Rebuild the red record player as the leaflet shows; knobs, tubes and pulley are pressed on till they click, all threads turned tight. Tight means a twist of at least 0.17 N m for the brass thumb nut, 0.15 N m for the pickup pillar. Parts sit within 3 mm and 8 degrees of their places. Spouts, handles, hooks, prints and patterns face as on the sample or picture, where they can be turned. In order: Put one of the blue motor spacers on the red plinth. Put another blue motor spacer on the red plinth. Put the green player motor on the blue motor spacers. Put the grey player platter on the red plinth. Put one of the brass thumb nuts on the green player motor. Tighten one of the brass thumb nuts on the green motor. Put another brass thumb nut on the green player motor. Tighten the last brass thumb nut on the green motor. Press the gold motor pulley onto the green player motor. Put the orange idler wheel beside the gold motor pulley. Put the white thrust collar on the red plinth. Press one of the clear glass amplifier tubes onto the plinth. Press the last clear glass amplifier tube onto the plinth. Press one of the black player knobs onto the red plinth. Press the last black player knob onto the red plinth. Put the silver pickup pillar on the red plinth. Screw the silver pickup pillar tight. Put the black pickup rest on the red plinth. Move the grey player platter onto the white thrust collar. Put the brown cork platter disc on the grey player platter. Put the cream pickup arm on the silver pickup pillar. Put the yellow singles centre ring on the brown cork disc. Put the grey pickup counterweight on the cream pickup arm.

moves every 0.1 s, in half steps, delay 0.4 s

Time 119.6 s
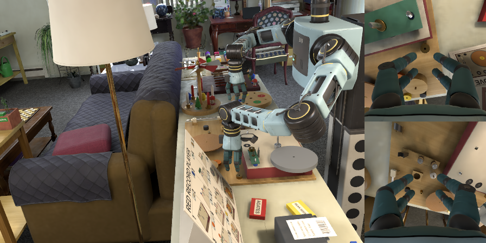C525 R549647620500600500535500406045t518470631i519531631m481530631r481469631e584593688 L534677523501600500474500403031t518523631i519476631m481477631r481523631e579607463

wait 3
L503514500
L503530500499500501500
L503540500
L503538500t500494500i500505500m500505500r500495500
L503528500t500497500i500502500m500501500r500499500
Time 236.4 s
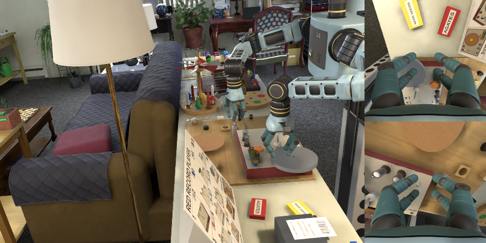C525 R544656591500600500467500595026t518479631i519521631m481521630r481479631e574595662 L569648496501600500400501500034t518525631i519475631m481475631r481525631e634581458

R430550599500566500500
R438548590501562501500
R445546580501554501500
R459544560501542501500
R473542540501528501500
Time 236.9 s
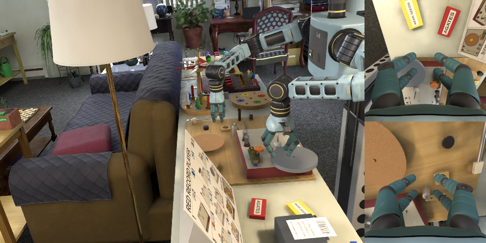C525 R527666614502600499523500597034t518475631i519525631m481525631r481475631e577598670 L569648496501600500400501500034t518525631i519475631m481475631r481525631e634581458

R486530520
hold
hold
hold
hold
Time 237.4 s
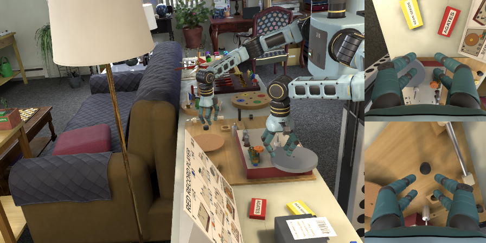C525 R516676629502600499556500583034t518475631i519525631m481525631r481475631e578601669 L569648496501600500400501500034t518525631i519475631m481475631r481525631e634581458

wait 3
R503514500500500503500
R503528500
R503540500500500503500
R503538500t500505500i500495500m500495500r500506500
R503526500i500496500m500497500r500504500
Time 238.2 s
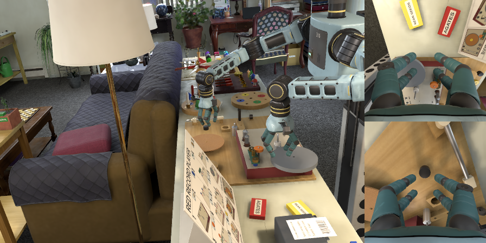C525 R515678630502600499557500582034t518475631i519525631m481525631r481475631e578602668 L569648496501600500400501500034t518525631i519475631m481475631r481525631e634581458

R503516500t500503499i500494498m500494499r500507498
Rt500503500i500496500m500497500r500504500
R501502501t500504501i500496501m500497501r500504501
Rt500498501i500502501m500497501r500503501
Rm500496500r500504500
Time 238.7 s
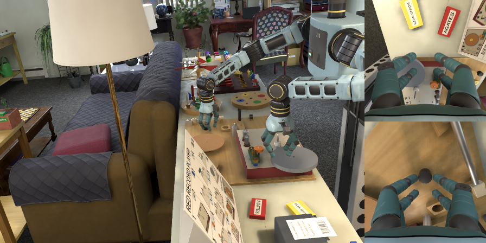C525 R515685629501600499557500582027t518479631i519522631m481522631r481479631e578605666 L569648496501600500400501500034t518525631i519475631m481475631r481525631e634581458

Rm500495500
Rt500505499i500494499m500497499r500504499
Rt500509498i500488497m500493497r500508497
Rt500505500i500495500m500499500r500501500
Rt500501500i500497499m500498500r500502500
R503496500t500504498i500491497m500495498r500505498
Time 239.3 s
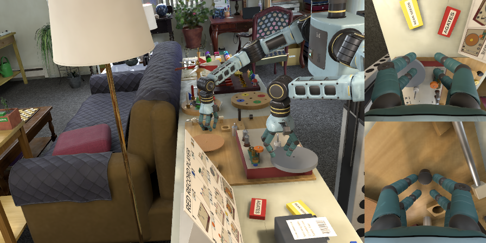C525 R515685629500600499557500582028t518478631i519522631m481516631r481485631e578605665 L569648496501600500400501500034t518525631i519475631m481475631r481525631e634581458

R506476500t500508497i500486495m500489496r500510496
R511452497
R535418487t500509497
R565400473r500505498
R598402458
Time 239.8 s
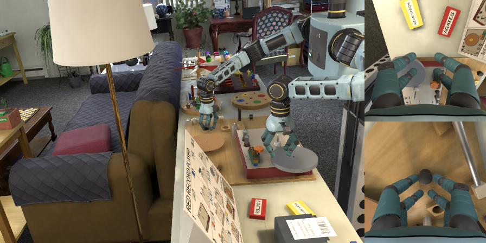C525 R515685629500600499557500582023t518480631i519519631m481512630r481490630e578605665 L569648496501600500400501500034t518525631i519475631m481475631r481525631e634581458

R626420447
R646446438501500499500
R654466432
R660484429
R660496429
